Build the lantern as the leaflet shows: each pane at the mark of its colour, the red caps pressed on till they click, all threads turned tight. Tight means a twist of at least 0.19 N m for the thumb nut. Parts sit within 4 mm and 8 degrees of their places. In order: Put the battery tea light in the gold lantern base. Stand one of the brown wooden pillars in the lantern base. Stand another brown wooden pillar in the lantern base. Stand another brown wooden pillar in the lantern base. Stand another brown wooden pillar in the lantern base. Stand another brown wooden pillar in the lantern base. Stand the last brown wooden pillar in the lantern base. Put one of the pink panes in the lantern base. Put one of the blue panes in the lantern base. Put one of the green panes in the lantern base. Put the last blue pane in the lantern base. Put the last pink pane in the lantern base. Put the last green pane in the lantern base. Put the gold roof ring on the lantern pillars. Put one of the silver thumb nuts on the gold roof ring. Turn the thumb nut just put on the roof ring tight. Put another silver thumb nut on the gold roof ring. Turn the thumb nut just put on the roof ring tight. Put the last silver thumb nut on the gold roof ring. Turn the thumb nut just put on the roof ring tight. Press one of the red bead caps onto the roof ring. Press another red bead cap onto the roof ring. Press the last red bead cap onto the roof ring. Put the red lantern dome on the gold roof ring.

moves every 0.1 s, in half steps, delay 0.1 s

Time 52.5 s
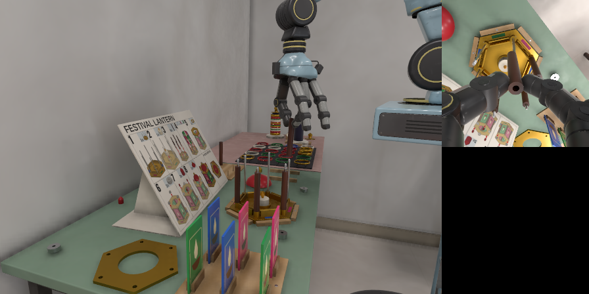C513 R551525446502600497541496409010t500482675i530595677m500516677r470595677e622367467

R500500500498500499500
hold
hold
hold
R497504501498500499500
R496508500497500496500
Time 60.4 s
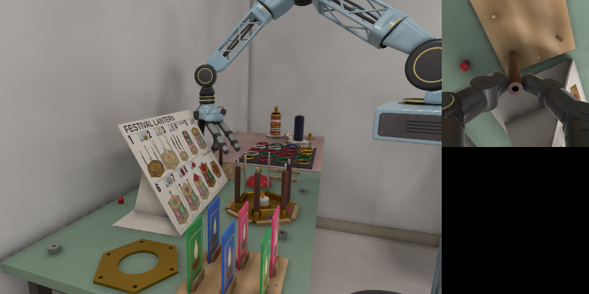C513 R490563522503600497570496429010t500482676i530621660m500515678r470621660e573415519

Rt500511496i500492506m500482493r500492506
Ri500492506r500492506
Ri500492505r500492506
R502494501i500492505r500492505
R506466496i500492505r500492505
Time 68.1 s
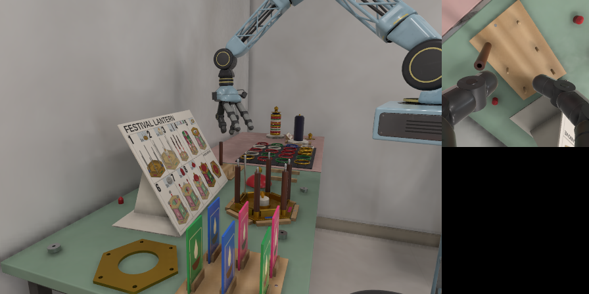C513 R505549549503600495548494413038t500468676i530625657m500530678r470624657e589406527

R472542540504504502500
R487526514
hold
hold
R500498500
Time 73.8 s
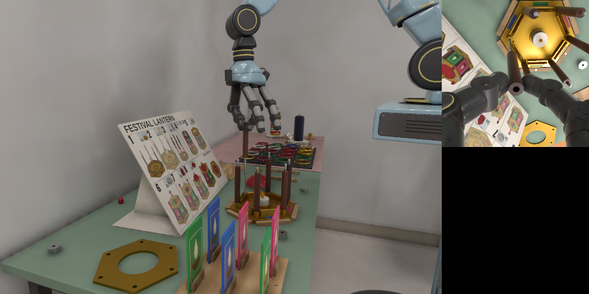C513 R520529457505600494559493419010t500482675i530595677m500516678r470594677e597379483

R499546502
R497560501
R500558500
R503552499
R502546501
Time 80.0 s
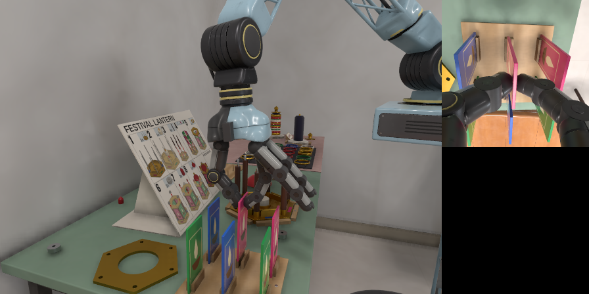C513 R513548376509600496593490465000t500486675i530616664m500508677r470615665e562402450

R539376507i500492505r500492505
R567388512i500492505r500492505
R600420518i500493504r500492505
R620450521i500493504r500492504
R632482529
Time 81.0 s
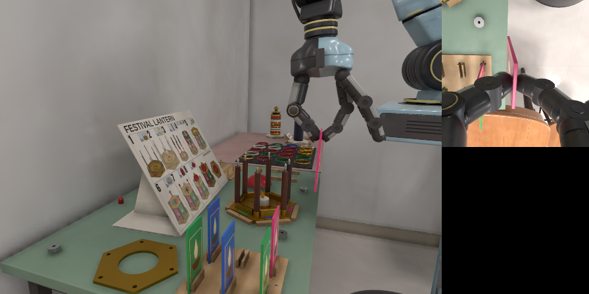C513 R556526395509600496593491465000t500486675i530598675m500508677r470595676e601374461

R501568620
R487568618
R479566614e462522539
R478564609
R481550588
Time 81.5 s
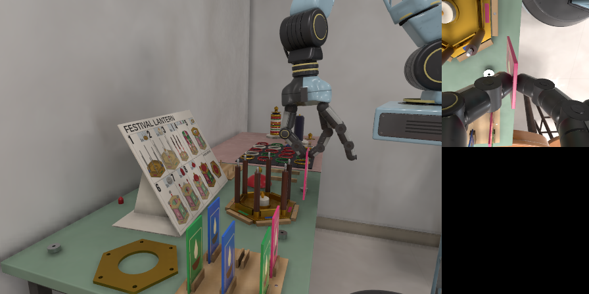C513 R554543424510599496593489465000t500486675i530595677m500508677r470594676e593379473

R486536562
R492518532
R498506510
hold
R500498500
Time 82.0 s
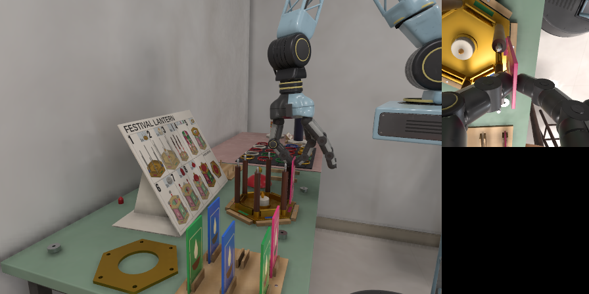C513 R552550435510599496593490465000t500486675i530595677m500508677r470594676e590382477

hold
hold
R500500500
R497504501500502500500
R495508502
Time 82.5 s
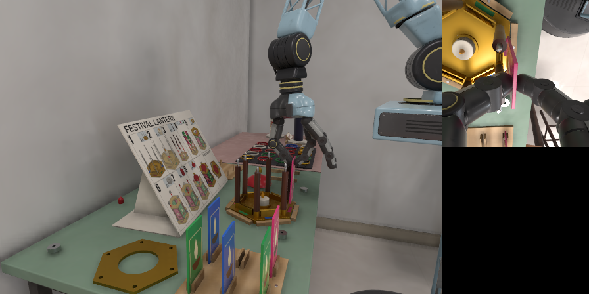C513 R551550435509599496593490465000t500486675i530595677m500508677r470594676e590382477

R494508504
R492506503
R489502504
R489502506
R489502506
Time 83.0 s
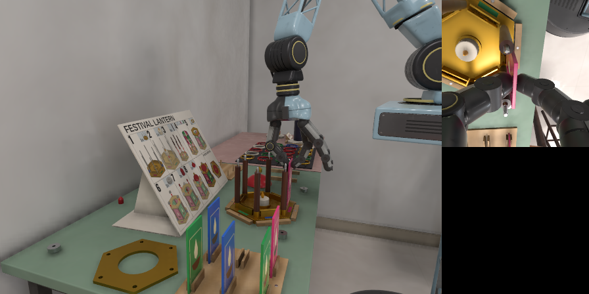C513 R549552436510599496593490464000t500486675i530595677m500508677r470594676e587383477

R491504505
R495506502
R500510500
R501512498
R500512500
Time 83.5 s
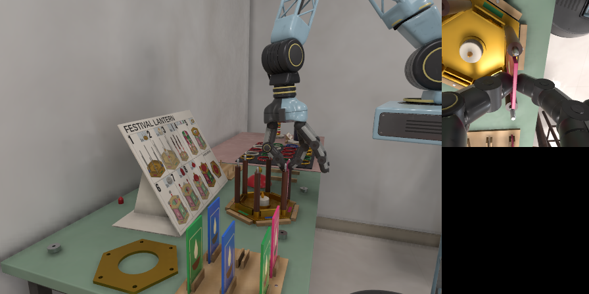C513 R548554436510599496593490465000t500486675i530595677m500508677r470594676e585385478

R500512500
R502512501
R502512501
R500510500
R500506500
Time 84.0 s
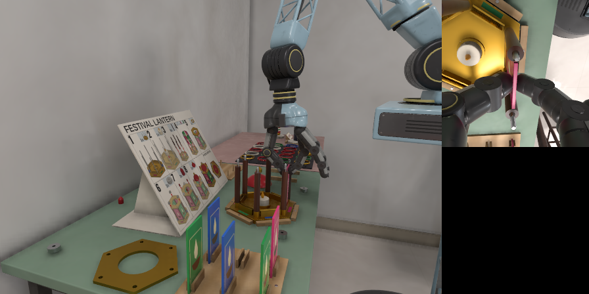C513 R548557437509599496593490465000t500486675i530595677m500508677r470594676e582386477

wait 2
R502502501t500509496m500486494
Rt500503499m500495498
Rt500499500m500501500
hold
R502500501t500499500
R501492498t500499500m500500499
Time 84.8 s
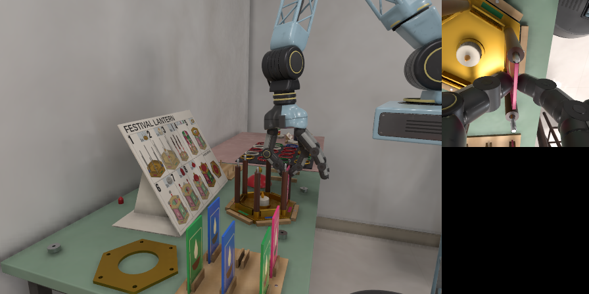C513 R548557437509599496593490464002t500485675i530595677m500510678r470594676e582387477

R494466493t500497500m500502500
R485438484t500492500i500510495m500509500r500510495
R463424461t500488500i500517491m500513500r500519489
R443424438t500491500i500522486r500520488
R427430421i500518487r500519487
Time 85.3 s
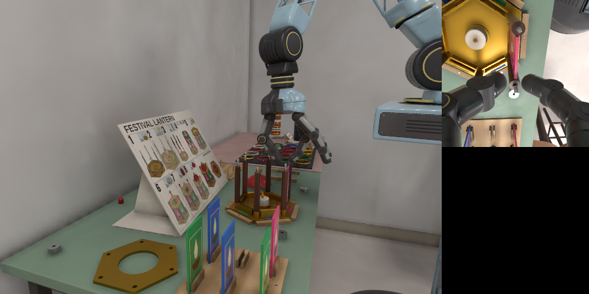C513 R542543429509600497593490464023t500475675i530610668m500521678r470610668e589382476

R422436417t500499501r500513491
R419450413i500508493r500508494
R415466409i500505496r500504497e449528463
R414490406r500501499
R414512406r500503497
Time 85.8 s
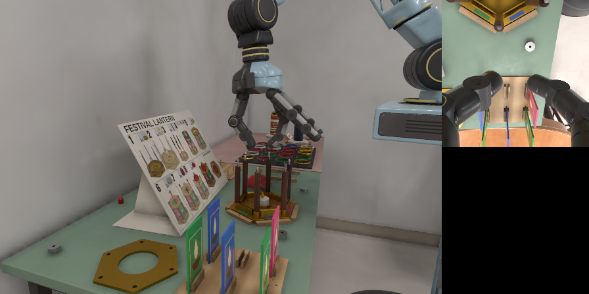C513 R521532407510599497593489465026t500474676i530624657m500523678r470623659e579387468

R416536410r500502498
R419552413r500503498
R426562419r500503497
R434562429r500502498
R453558449
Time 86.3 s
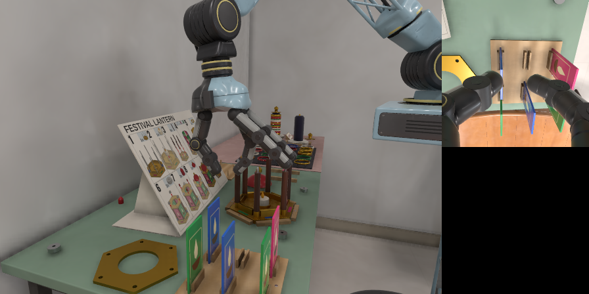C513 R502544386511599497593489464026t500474676i530624657m500523678r470625657e558406456

R474548470
R490528489
hold
hold
R501500503
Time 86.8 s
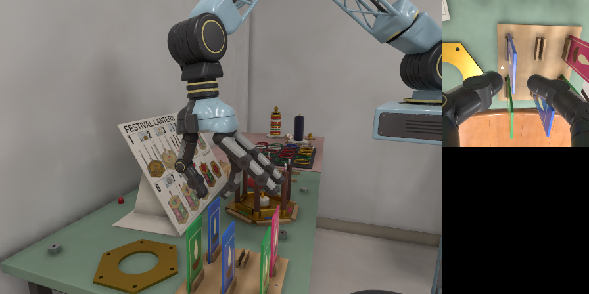C513 R498551382510599496593489464026t500474676i530624657m500523678r470625657e554411452

hold
hold
R503516499t500503500m500499501
R504532497t500506500m500496501
R504540497m500496500
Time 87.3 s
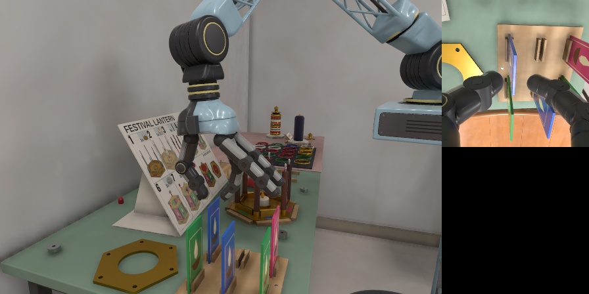C513 R499554382510599496593490465023t500476676i530624657m500523678r470625657e552413452

R501532498t500506500m500494500
R502518501t500506500m500494500
Rt500506500m500495500
Rt500506500m500494500
Rt500506500m500494500
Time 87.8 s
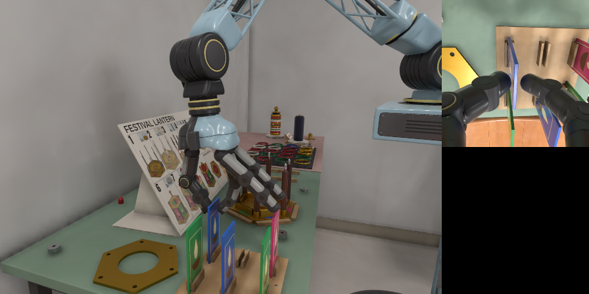C513 R499559382510599496593490464007t500484676i530624657m500515678r470625657e551415451

Rt500506500m500494500
Rt500505500m500494500
Rt500503498m500494497r500499501
Rt500508496i500496504m500487493r500494505
Rt500512493i500493506m500480489r500493506
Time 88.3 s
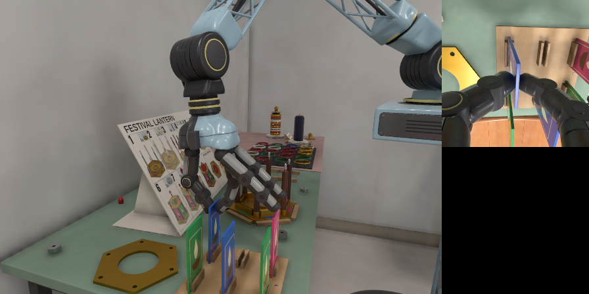C513 R499558382510599496593490464000t500488676i530624658m500511678r470624658e551415451

R505484504500502500500t500513494i500493506m500480490r500493506
R511458510500506500500t500513494i500492506m500480490r500492506
R528442531500522500500i500492506r500492506
R554450559500544500500i500492506r500492506
R574466583500560500500i500492505r500492505
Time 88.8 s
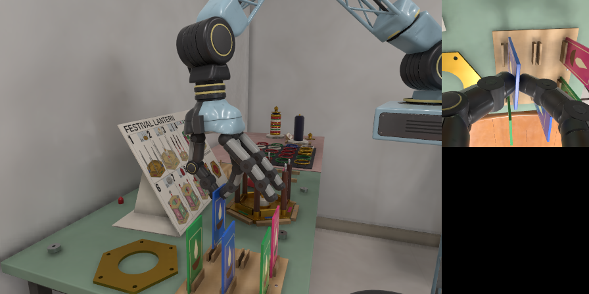C513 R504550387509600495586490450000t500489676i530612667m500510678r470612667e559405455

R584478590500564500500i500492505r500492505e581420525
R584490590501566498500e577430519
R582500589501566498500i500494503r500493504e572440516
R580508588499564497500e564450515
R577510585498560499500i500495502r500495502e557458511
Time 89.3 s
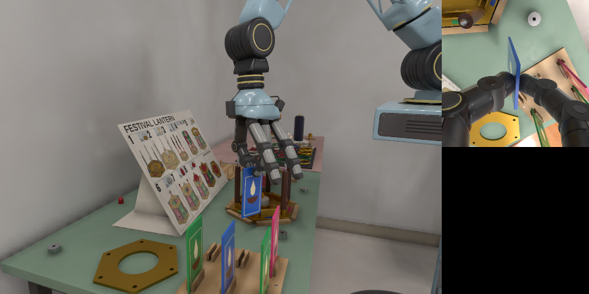C513 R524548410504600491545490411000t500489676i530601673m500510678r470601674e578387460

R566512571501552498500i500495502r500497501e547468509
R550510554501540498500i500495502r500497501
R531508532501524498500i500496502r500496502
R513502515
hold
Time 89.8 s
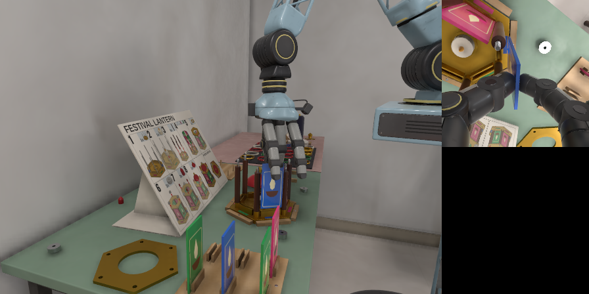C513 R535550422502599490516490402000t500489676i530595676m500510678r470596676e586382462

hold
hold
R503504504
R504508506
R503510508
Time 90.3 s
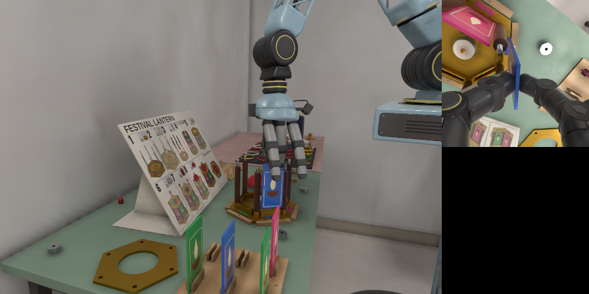C513 R536551423502600490516490402000t500489675i530595676m500510678r470595677e585383462

R500506509
R499504511
R499502513
R499502513
R499502511
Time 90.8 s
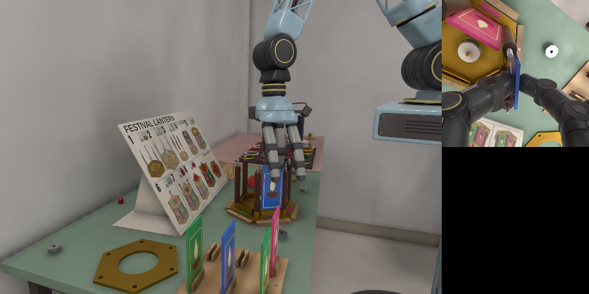C513 R535552425502599490516490402000t500489676i530595676m500510678r470595677e585383463

R500504509
R500508504
R499510502
R500512500
R500500500
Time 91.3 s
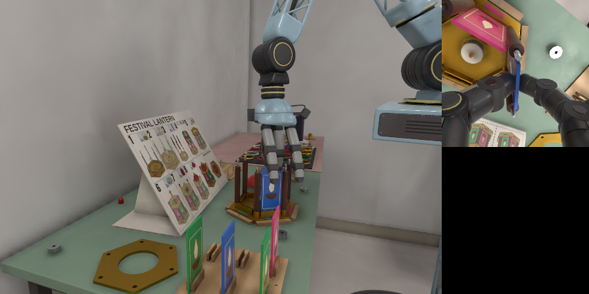C513 R535554426502599490516490402000t500489675i530595676m500510678r470595677e583384464

R502498501
hold
hold
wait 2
R504486482
R506476468
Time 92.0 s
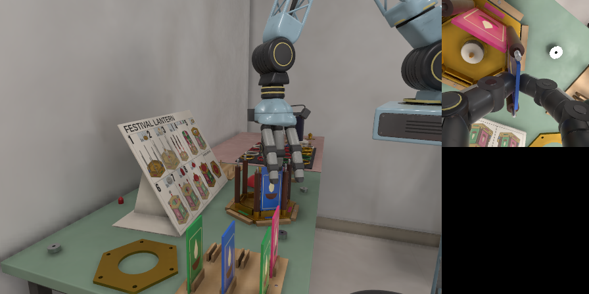C513 R535553426502599490516490402000t500489675i530595676m500510678r470595677e584384463

R506478469
hold
hold
hold
hold
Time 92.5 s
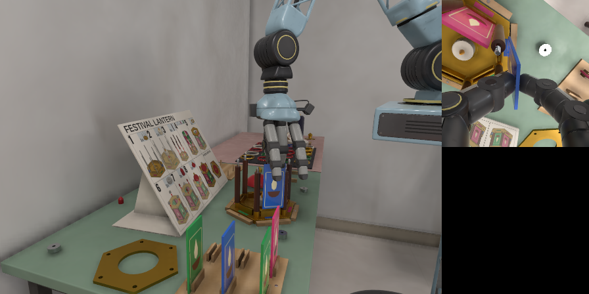C513 R536550422502600490516490402000t500489675i530595676m500510678r470595677e586382462

R501502503498502499500
R499504506
R498506510
R498508510497500501500
R499506511
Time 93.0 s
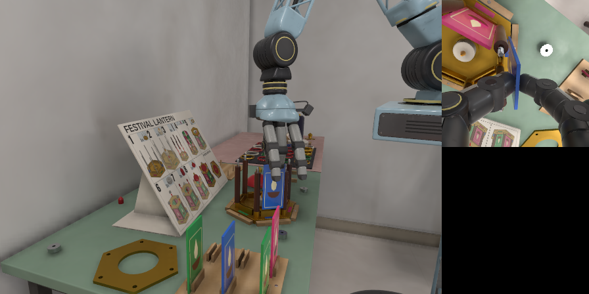C513 R536551423502599489516489402000t500489675i530595676m500510678r470595677e585383463

R499504513
R499502513
R499502513
R499502513
R498504508
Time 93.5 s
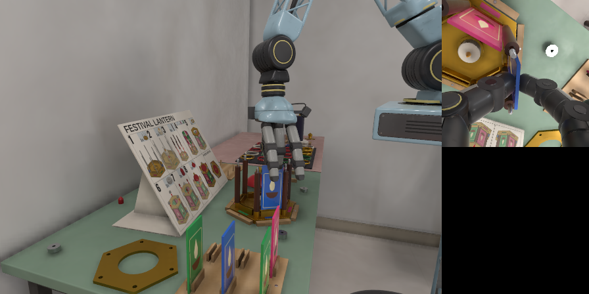C513 R535552426502599488516488402000t500489675i530595676m500510678r470595677e584384466

R498508504
R500512500
R500512500
R502512501
R500512500
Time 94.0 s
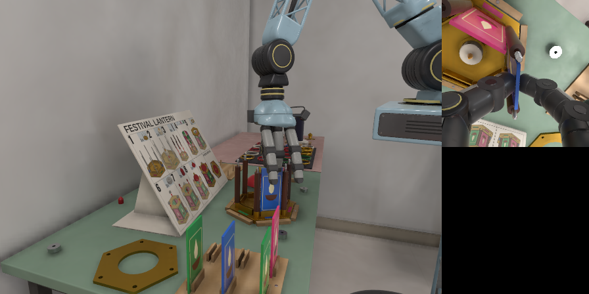C513 R535555427502599488516488402000t500489675i530595676m500510678r470595677e582385466

R500512500
R500512500
R502508501
R502504501
hold
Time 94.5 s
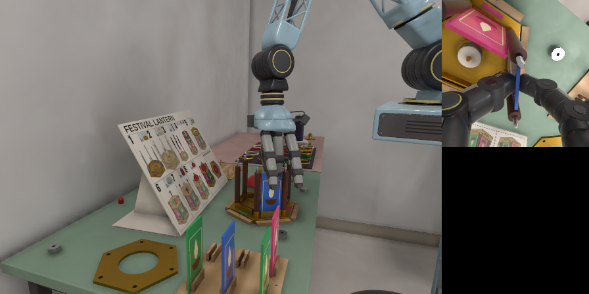C513 R535557427502599488516488402000t500489675i530595676m500510678r470595677e580387465

hold
R500502500t500506497m500490496
Rt500499500m500499500
R501502498m500501500
R501500498
Rt500499500
R498492499m500500499
R494464495500506500500t500494500i500502499m500504500r500502499
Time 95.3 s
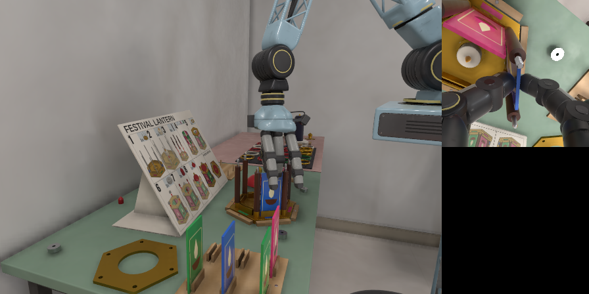C513 R535557426502599488516488402003t500487676i530595676m500513678r470595677e580386465

R484434486500516500500t500489500i500515492m500509500r500516491
R464416468500536500500t500487500i500520489m500512500r500519489
R444414449500556500500t500491500i500519488m500508500r500519488
R428416437501568498500i500515489r500515489
R427420435501570498500t500499500i500511491r500512491
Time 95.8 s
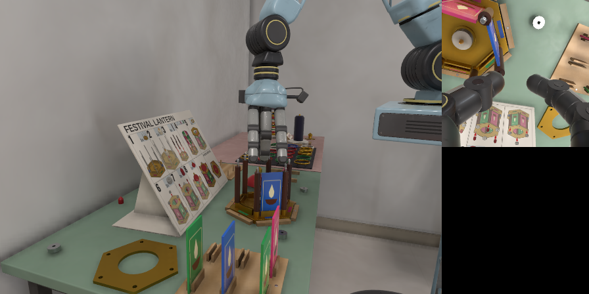C513 R525538417498599489480489403026t500475676i530616664m500524678r470616664e592379458

R429430435500570500500
R434442434502570501500i500504496r500504497
R438458429502570501500r500501499
R442474426501570503500
R445494423499570502500
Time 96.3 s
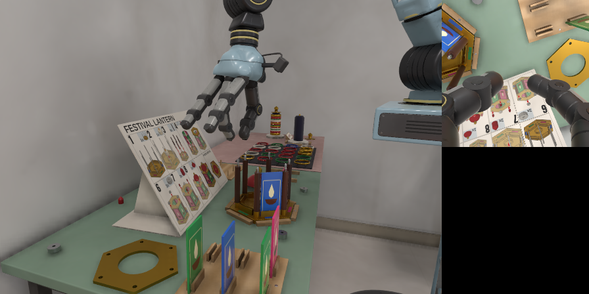C513 R508525400493599493427490433026t500474676i530624657m500524678r470623658e592380442

R449510421499570502500i500501500r500502498
R455528417499570502500
R459544414502570501500e467546401
R464558412502570501500e467558392
R466568409499568502500e467566392
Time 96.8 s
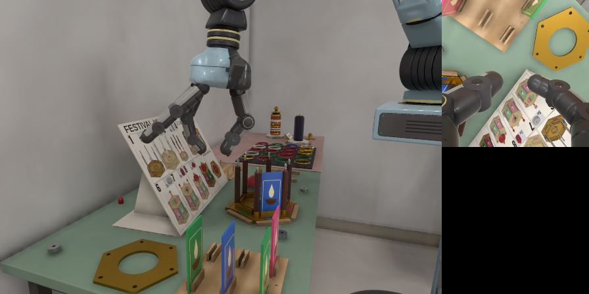C513 R497532378491600499401491489026t500474676i530625657m500524678r470622659e584390420

R468576412499566502500
R469574419499562502500
R477568441501546503500
R487554467500528504500
R496530489
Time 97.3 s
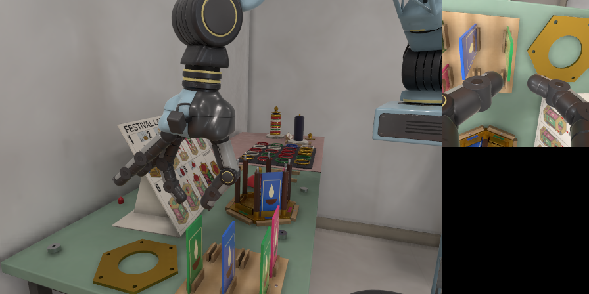C513 R490549361492600504406491534026t500474676i530625657m500524678r470622659e577407399

hold
hold
R502500501
hold
R503510499t500503500m500497500
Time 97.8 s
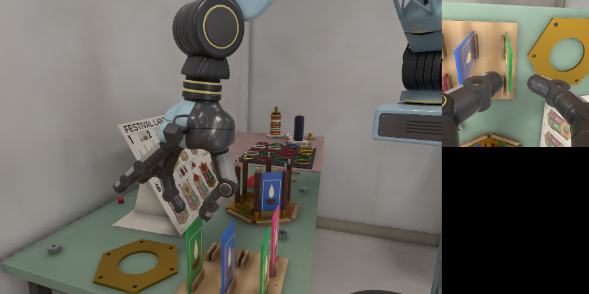C513 R490551361490599504407490535026t500474676i530625657m500524678r470622659e577408398

R505528498t500505500m500496500
R505540498m500496500
R503538499t500505500m500496500
R500524500t500505500m500496500
Rt500505500m500496500
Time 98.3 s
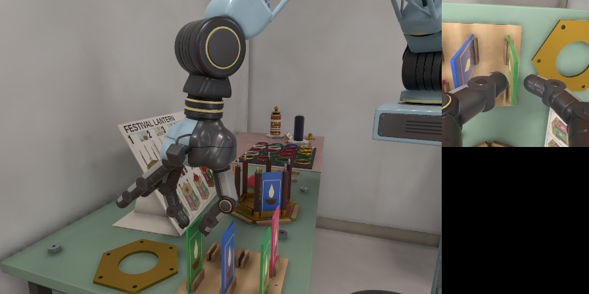C513 R491559360491599504407490535015t500480676i530625657m500518678r470622659e574411396

R500500500t500505500m500495500
Rt500505500m500496500
Rt500505500m500495500
Rt500505500m500495500
Rt500505500m500495500
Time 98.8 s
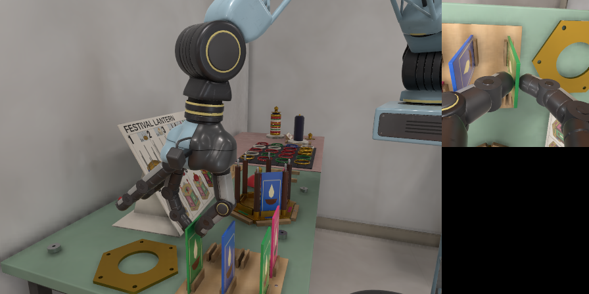C513 R491559360490599504407490535002t500487676i530625657m500512678r470622659e574411396

Rt500502499m500497499r500502498
Rt500506497i500497502m500490495r500499500
R501496503500502500500t500510495i500493506m500482491r500496503
R506470511500508500500t500512494i500493506m500481490r500493506
R515440525498516499500t500513494i500492506m500481491r500494505
R536424555498534499500i500492506r500495503
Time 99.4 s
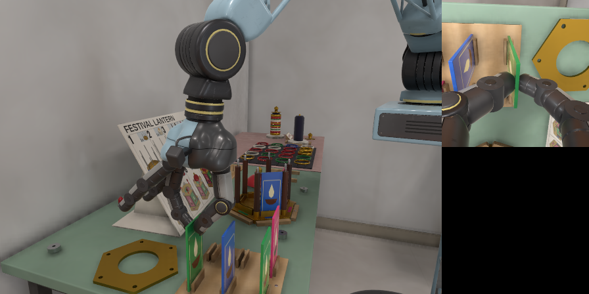C513 R491555362490599504408490538000t500489675i530619662m500510677r470614666e577407398

R553430585500552500500i500492506r500496503
R563438600501562498500i500492505r500497502
R564440603501566498500i500492505
R565442606501566498500i500492505
R565444606501566498500i500492504
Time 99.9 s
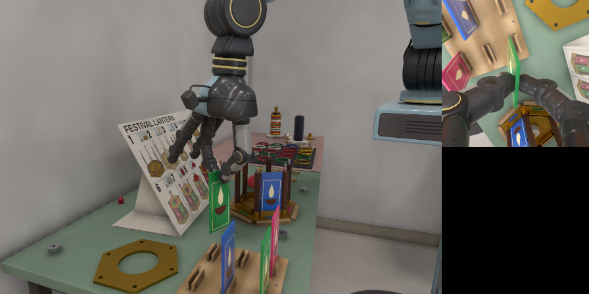C513 R505538384493600507436490576000t500489675i530606671m500510677r470608670e593390406

R565444606501566498500r500499501
R563444605503568499500
R563444605503566499500i500495502r500499500
R565444606502566496500
R564444608502566496500
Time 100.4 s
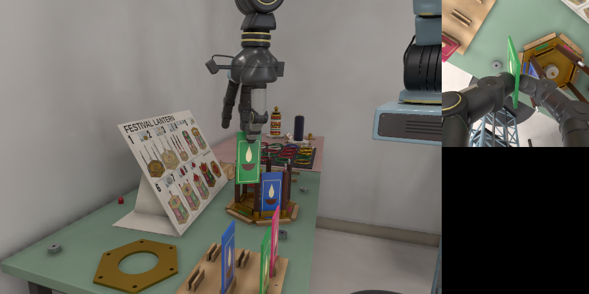C513 R521524410498600509488491599000t500489675i530597675m500510677r470605672e610377418

R564444608501566498500
R564444603501566498500
R564448603502564496500
R562458607504566497500
R564474608503568499500
